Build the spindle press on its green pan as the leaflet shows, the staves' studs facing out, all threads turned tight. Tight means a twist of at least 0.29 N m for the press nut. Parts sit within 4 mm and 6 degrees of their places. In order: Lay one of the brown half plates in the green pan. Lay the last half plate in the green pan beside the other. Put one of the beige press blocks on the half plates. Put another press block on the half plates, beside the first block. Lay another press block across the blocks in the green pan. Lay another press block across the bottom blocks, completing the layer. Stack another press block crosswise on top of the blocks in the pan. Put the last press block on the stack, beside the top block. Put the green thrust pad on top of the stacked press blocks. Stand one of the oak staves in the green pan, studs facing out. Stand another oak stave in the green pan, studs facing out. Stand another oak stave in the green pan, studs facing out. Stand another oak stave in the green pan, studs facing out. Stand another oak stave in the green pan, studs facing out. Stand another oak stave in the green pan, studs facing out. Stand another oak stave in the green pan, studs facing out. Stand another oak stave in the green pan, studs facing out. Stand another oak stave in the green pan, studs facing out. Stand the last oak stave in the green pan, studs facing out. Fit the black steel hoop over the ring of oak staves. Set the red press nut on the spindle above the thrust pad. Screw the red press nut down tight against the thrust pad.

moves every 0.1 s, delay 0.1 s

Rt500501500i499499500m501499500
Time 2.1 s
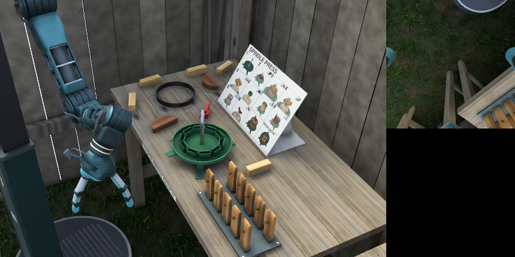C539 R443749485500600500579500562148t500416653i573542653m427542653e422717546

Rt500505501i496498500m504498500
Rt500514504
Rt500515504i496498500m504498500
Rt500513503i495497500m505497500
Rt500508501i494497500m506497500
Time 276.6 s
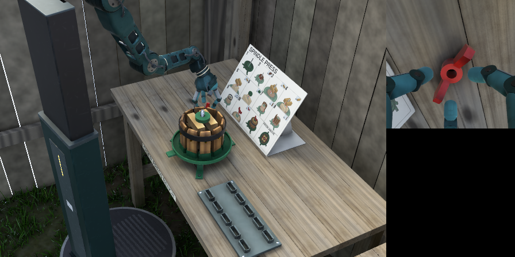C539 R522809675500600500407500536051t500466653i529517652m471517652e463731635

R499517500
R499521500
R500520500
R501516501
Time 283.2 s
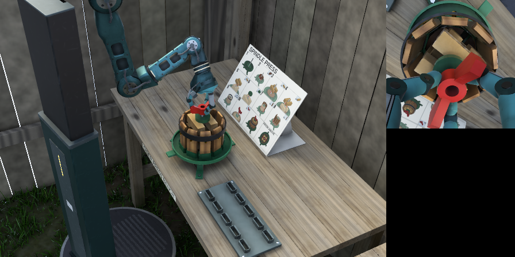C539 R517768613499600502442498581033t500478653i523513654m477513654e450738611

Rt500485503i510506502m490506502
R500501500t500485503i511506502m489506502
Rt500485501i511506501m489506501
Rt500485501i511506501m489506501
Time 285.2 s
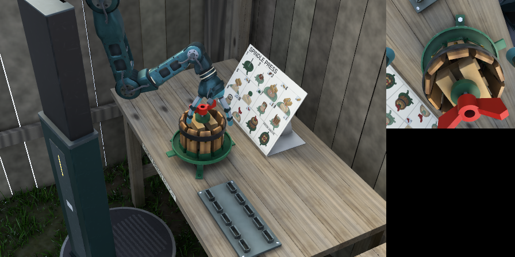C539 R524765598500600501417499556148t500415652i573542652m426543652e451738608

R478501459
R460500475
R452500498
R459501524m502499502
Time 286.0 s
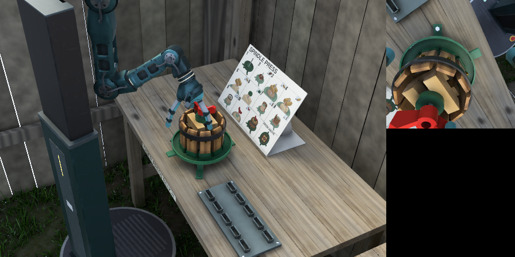C539 R506765597500600500418500557148t500415652i573542652m430540654e434739608

R549501498m496502498
R539501473m496502498
R520500457500500499500
R493500454
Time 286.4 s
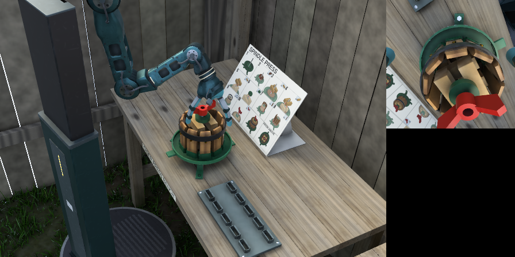C539 R524766598499600500418499557148t500415653i573542652m426543652e451738608

R471500461
R456501482m502499501
R452501507m503498501
R464501531
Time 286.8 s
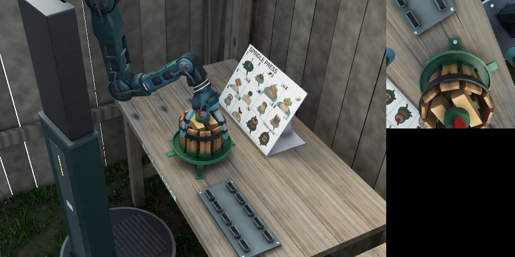C539 R515766583500600501418500557148t500415653i573542652m424544651e443739607

R483501545m502499501
R509501545
R531501536m498501499
R546501514m497502499
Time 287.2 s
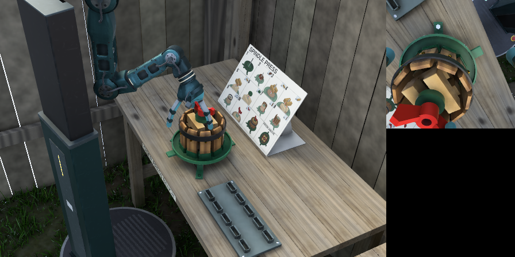C539 R507766598501600500418501557148t500415652i573542652m430540654e433739608

R549501490m496502498
R534501467
R513500454
R485500455
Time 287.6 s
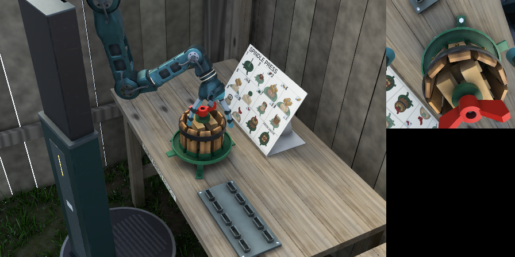C539 R525767596500600500417500556148t500415653i573542652m426543652e450738608

R465500466m502499501
R454501491
R454501515m503498502
R469501536
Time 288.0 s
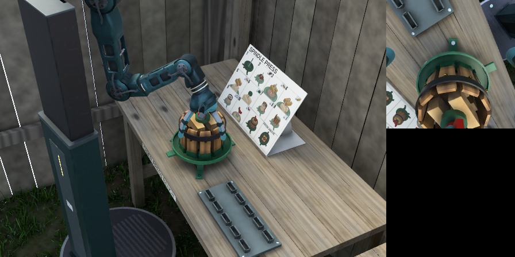C539 R513767583501600501418500557148t500415652i573542652m425543651e441739607

R490500547
R517501543
R538502530m497502499
R548501506m497502499
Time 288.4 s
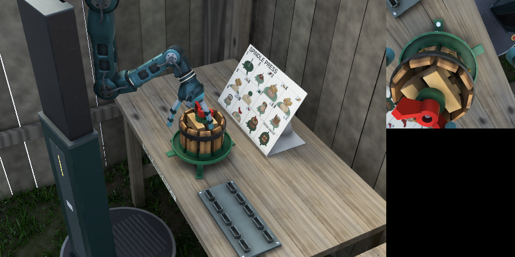C539 R508767599501600500418501557148t500415652i573542652m430541654e434739608

R546501483m497502499
R528500462m498501499
R504500452
R478500458
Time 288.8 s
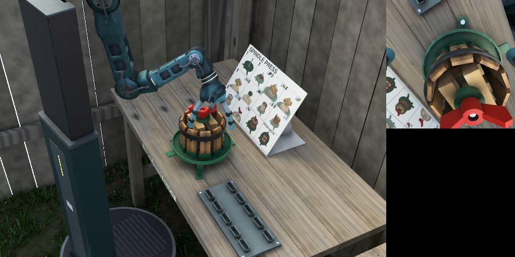C539 R525768595499600500417499556148t500415653i573542652m425543652e450738607

R460500472
R453501498m503498501
R457501522
R475501541m502499500
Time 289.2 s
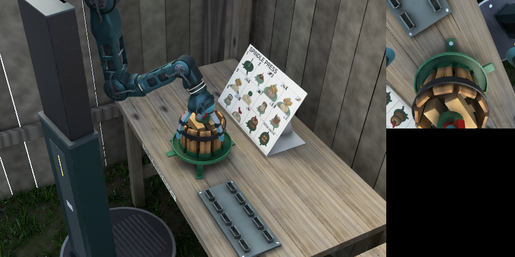C539 R512768583501600501418500557148t500415653i573542652m426543652e439739608

R497501548
R517501539
R528501524m497502499
R529501510m497502499
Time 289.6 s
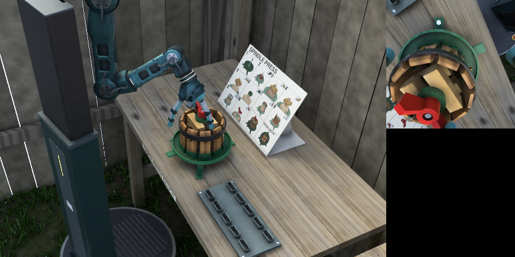C539 R508768600500600500418501557148t500415652i573542652m430540653e434739608

R524500503m496502499
R517500499
R512499497
R507499497
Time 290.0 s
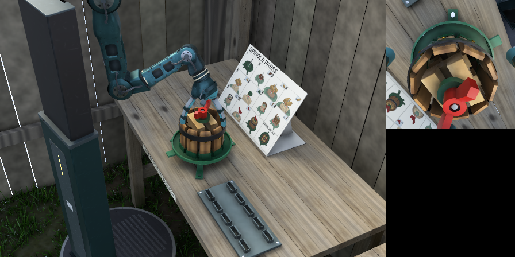C539 R518769603500600500417500556148t500415653i573542652m426543652e444739609

R504500498
hold
Rm502499501
R502500498
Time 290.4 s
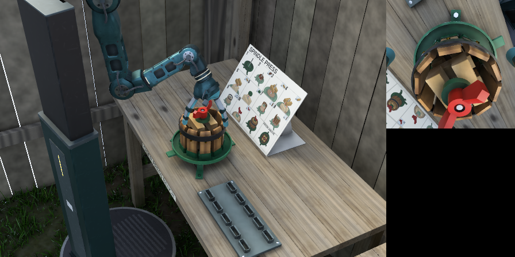C539 R519769603500600500417500556148t500415653i573542652m425544651e445739609

R505499496m503498501
R509499494
R511500493m504498502
R511499492m505497502
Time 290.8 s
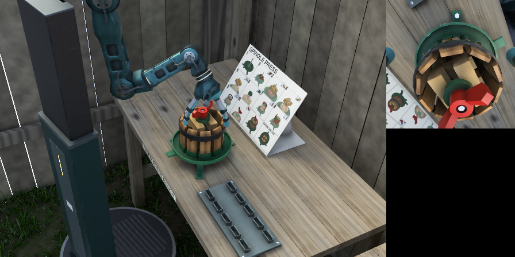C539 R520769602500600500417500555148t500415652i573542652m424544651e446739609

R508499493m506497503
Rm508495504
R506499495
Rm511494505
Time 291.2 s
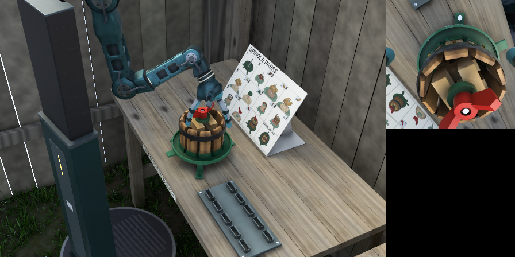C539 R522769601500600500416500554148t500415652i573542652m422545650e448738608

R505499496m512493505
R501499499m513492506
R497499503m514492506
R494498505
R492495506m511494504
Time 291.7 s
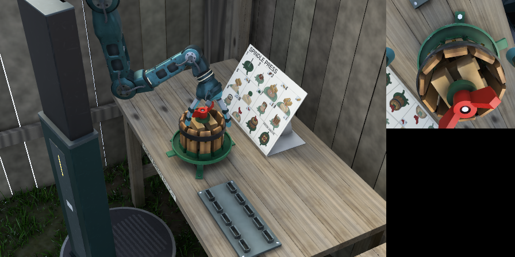C539 R521768602501600500416500555148t500415652i573542652m426543652e447739609

R490486504
R488475502m502499500
R487467501m493504498
R486463501m491505497
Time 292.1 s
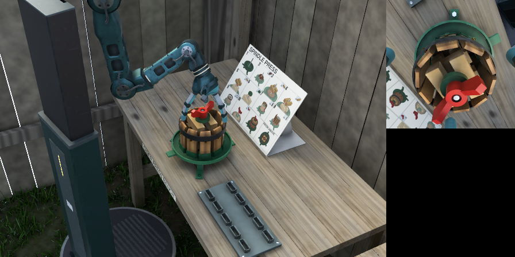C539 R517762604501600500418500557145t500415653i573542652m436537656e446739609

R488467501
R491474501m496502498
R495486500
R498495500
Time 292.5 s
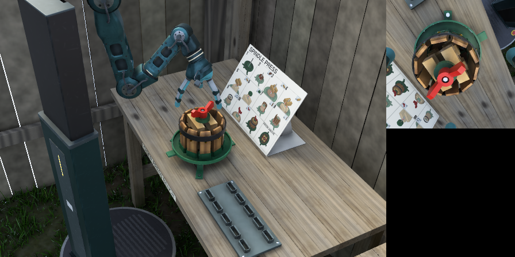C539 R512749604501600500418501557148t500415653i573542652m428542653e451738609

hold
hold
hold
hold
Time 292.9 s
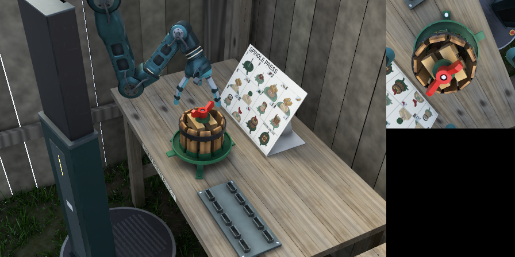C539 R512747604500600500418500557148t500415652i573542652m427542652e452738610

hold
hold
hold
hold
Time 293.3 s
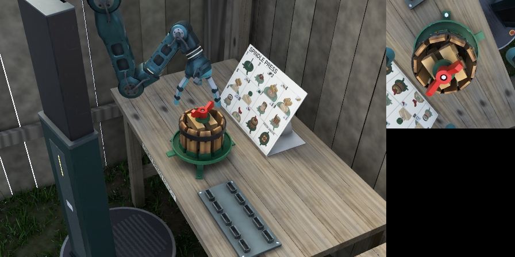C539 R512747604500600500418500557148t500415652i573542652m427542652e452738610

hold
hold
hold
hold
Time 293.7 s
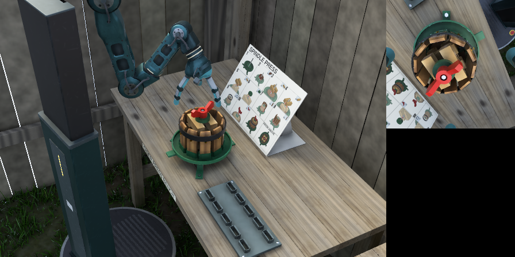C539 R512747604500600500418500557148t500415652i573542652m427542652e452738610

done
